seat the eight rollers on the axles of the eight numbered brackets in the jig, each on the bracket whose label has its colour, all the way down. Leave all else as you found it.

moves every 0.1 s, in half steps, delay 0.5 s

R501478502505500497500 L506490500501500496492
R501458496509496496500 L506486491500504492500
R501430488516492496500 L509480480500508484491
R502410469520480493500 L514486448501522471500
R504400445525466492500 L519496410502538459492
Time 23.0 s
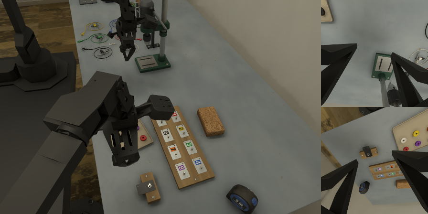C549 R484614310499600498478502597066 L473623420499600500478500598066

R506418423525452490500 L523510374501554451500
R506446406523444490500 L525522349500562446492
R504464400526442486500 L526532339496564445500
R500474397530442481500 L524542337495562449500
R500480399533446478500 L523546341492558452500
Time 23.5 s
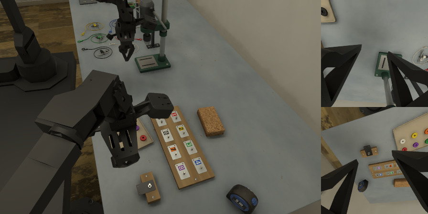C549 R484609307500600502471499596066 L474623416505600500483501599042

R499488402532450473500 L519552350492552459500
R501516418525460477500 L517548372493542465500
R500552436510470486500 L516544399494532476500
R500560459502482494500 L514538431498522485500
R499540479 L510532463500512494500
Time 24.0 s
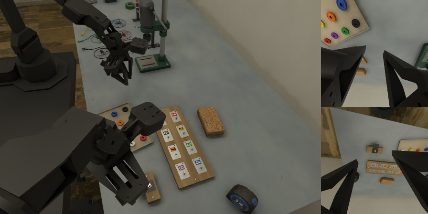C549 R484604289504599516434490575066 L478630386537593490525501597034

L511518480
hold
R502494501
hold
hold
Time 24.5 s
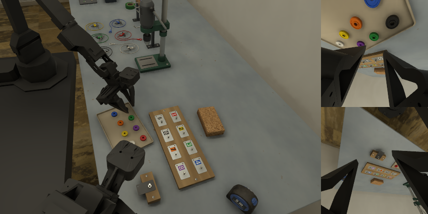C549 R484613275508596526417492555066 L481641365548585476549497587034

L513492491
L515500489495502495500
L516508488
L515514489497500495494
L514514493
L512510493
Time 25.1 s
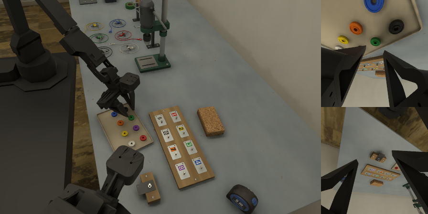C549 R484615274508596526416492554066 L481644364547585476549497587034

L510504492
L508498492499502498500
hold
hold
hold
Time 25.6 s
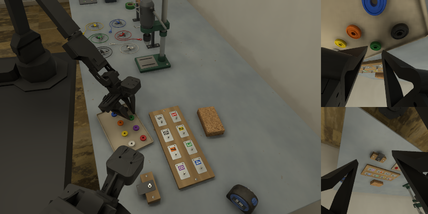C549 R484615274508596526416492554066 L481648364548585476549497587028

L510490494499500498472
hold
L510490492
hold
hold
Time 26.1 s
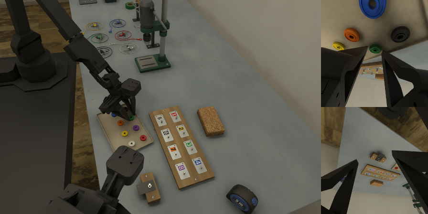C549 R484615274508596526416492554066 L481649364547585476549497587028

hold
L513464491496502491500
L518440488495502488500
L525420484
L537414479497500489500
L561428464501498496500
L584448450505498503500
L604466436509502506500
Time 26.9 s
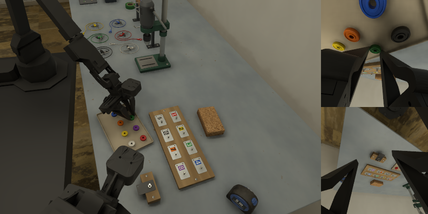C549 R484615274508596526416492554066 L481649363547585476549497587021

L614484429508502508500
L621486424505502505500
L626482421
L626480421
L624478421495502495500
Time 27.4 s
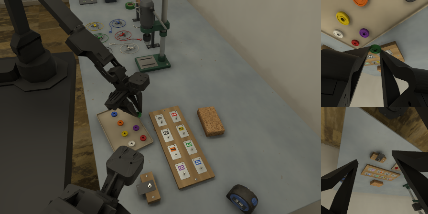C549 R484615274508596526416492554066 L490639359548585477549496587021

L618480421492502490500
L609482425489502487500
L590486435489502485500
L569490450491502487500
L545492464
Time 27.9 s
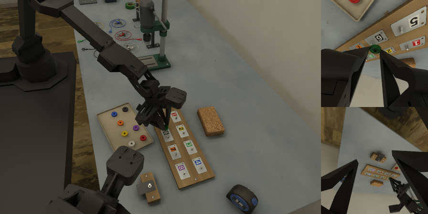C549 R484615274508596526416492554066 L513639345543588480550495587021

L526492478
hold
hold
hold
hold
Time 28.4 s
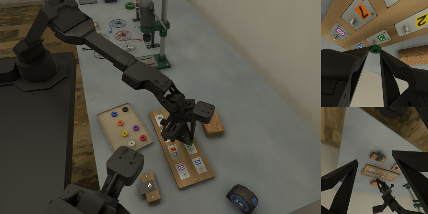C549 R484615274508596526416492554066 L531641334548585476550496586021

L510474486496502493500
L510476484
L508488484
L505500487497502495500
L507500489
L506496491
hold
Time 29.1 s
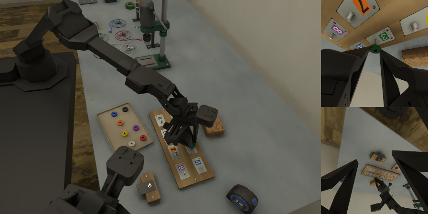C549 R484615274508596526416492554066 L532642333548584476550496586021

L508482492
hold
L509478490
hold
hold
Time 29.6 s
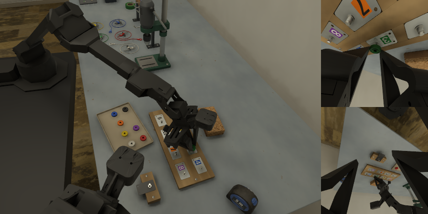C549 R484615274508596526416492554066 L532645332548584475551496586021

L508480492
L508486492
L508490492
L508492492
hold
L506486491497500497513
hold
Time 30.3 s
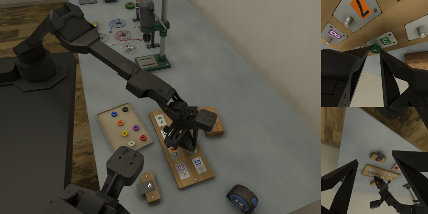C549 R484615274508596526416492554066 L532646332548584475551496586021

hold
hold
hold
hold
L509452490496500493500
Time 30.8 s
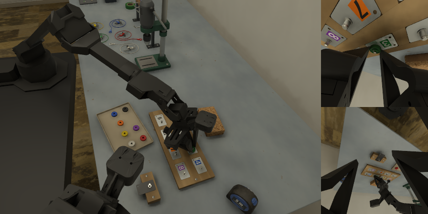C549 R484615274508596526416492554066 L533647332548584475551496586030

L509424490494500490500
L500410494
L484400498496502493500
L451400506499504498500
L415416515501506502500
L384432523503508505500
L367444525501508502500
L365460527500508500500
L371472526497508497500
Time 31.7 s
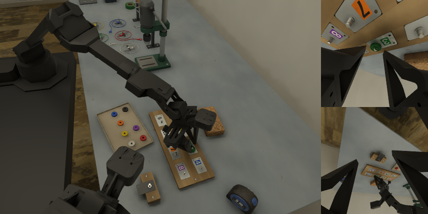C549 R484615274508596526416492554066 L532644332548584475551497586034

L397486523
L425498518495506495500
L456514511499504498500
L478526507500502500500
L494516500
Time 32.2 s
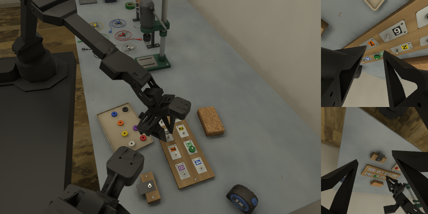C549 R484615274508596526416492554066 L510639338541588477554497584034

L499508498500500500500
hold
hold
L499500498500502500500
L497504497502502501500
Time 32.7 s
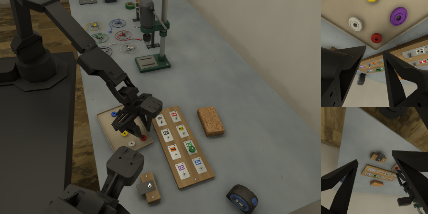C549 R484615274508596526416492554066 L494644342539589476557497582034

L495510497501502502500
L497514497501502502494
L497512495
L501510496
hold
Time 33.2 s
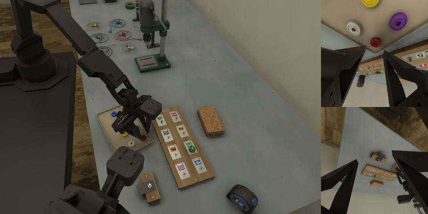C549 R484615274508596526416492554066 L494646342538589476557497582034

hold
hold
L501496496499500498472
hold
hold
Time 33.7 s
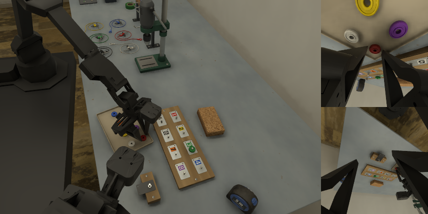C549 R484615274507596526416492554066 L493650343536590478558497582028

L501496496
hold
hold
L505468495497500495500
L512440493494500490500
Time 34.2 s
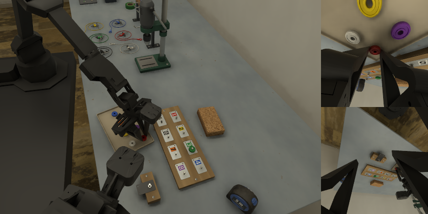C549 R484615274507596525416492554066 L493650342537590477557497582021

L525420500494498490500
L544408514495492488500
L578418541496484493500
L612436571497474495500
L635454591497468497500
L638478598499468498500
L617492582497474497500
L590496559497482495500
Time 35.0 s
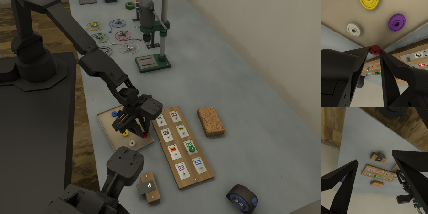C549 R484615274507596525416492554066 L495645343538590478556497583021

L558500530497490497500
L533500509
L519496499
hold
hold
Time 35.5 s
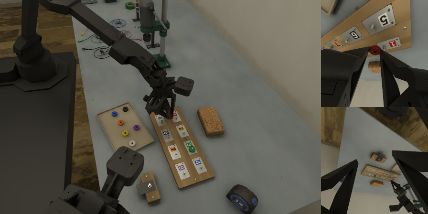C549 R484615274507596525416492554066 L517641361541590485539497592021

hold
L516478496498498493500
L516480496
L516488496
L511498497499500498500
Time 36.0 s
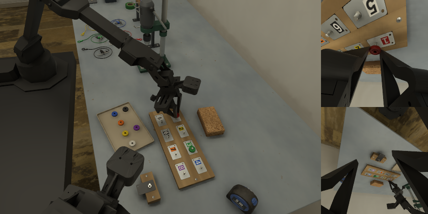C549 R484615274507596525416492554066 L521644364541590486537498593021

L511500497
L512494495
L514490495499500496500
hold
hold
hold
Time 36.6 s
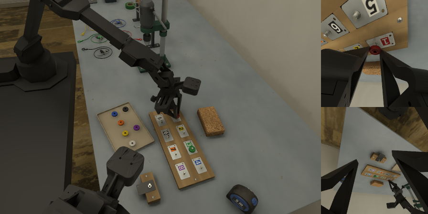C549 R484615274507596525416492554066 L521645364541590486536498593021

L514480495498500493500
hold
hold
L511482497
hold
L511484497
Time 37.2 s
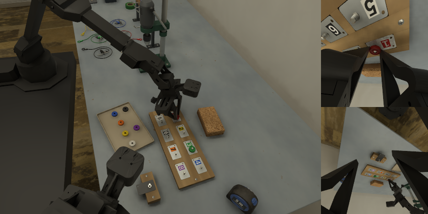C549 R484615274507596525416492554066 L522646364540590486536498593021

L511488497499500496500
L509494496
L509498496
L511498499
L509498498499500498500
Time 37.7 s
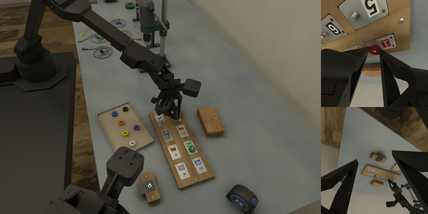C549 R484615274507596525416492554066 L522646363541590486536498593021

L509494498499500498513
hold
hold
L509490496
hold
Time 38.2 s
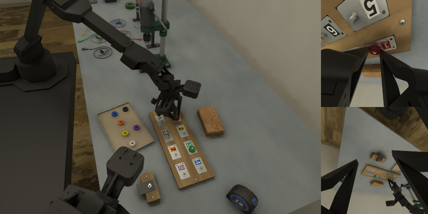C549 R484615274507596525416492554066 L522648363541590486536497593021

hold
L512458495498500493500
L512432493497500489500
L501416488495502488500
L482406481495506488500
L443414466496512491500
L402430449499518496500
L370446435499524496500
L352458426497528495500
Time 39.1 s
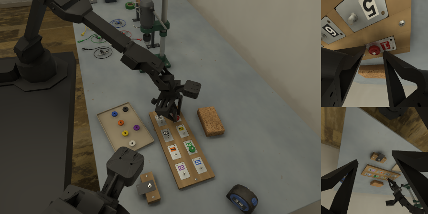C549 R484615274507596525416492554066 L522647364541590487536498593034

L347472429496530493500
L355482437492530490500
L383494449492524490500
L415506463494518490500
L450522479497510495500
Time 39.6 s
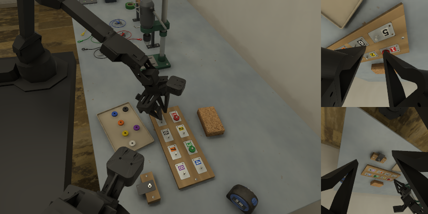C549 R484615274507596525416492554066 L506639357539590483545497589034

L475530491500506500500
L492522498
L498518501
hold
hold
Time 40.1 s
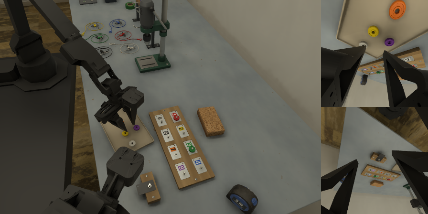C549 R484615274507596525416492554066 L480642346537589475559498580034

L500506500500500500500
L498512501501500502494
L498518501
L500516500
L501512498500500500500
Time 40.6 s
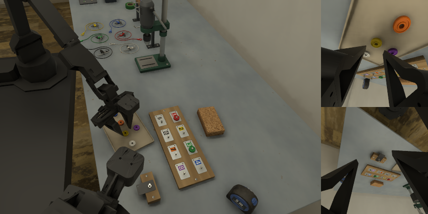C549 R484615274507596525416492554066 L478646346536590475561498579034

hold
hold
hold
L501498498500500500472
hold
